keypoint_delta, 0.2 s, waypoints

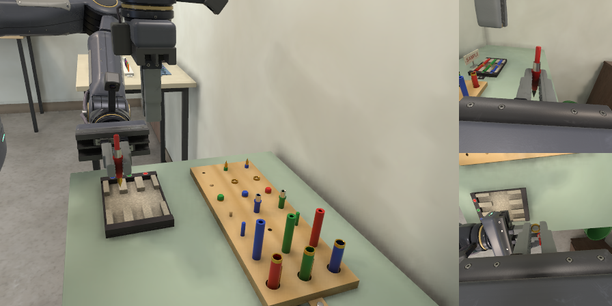R -99 160 462, 0 100 0, 35 0 -94, 13. L -143 238 436, 35 0 -94, -94 0 -35, 10. Base. Camera 374, 3 43 90, 100 -6 0

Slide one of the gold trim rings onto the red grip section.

R469500483504499487494499511 L500500500509500504491500497 B500500500
